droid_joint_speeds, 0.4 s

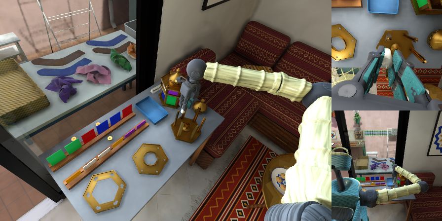R joints 100 77 76 113 -90 -85 45, 631 -466 251, 0 0 -100, -15 -99 0, 19. Torso joints 763. Base. Camera 278 83 948, 42 -48 -77, -63 -76 13

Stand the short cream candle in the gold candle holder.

[0.06, 0.22, -0.03, 0.04, -0.02, -0.04, -0.17, 0.86, 0.000, 0.000, 0.000, 0.000]
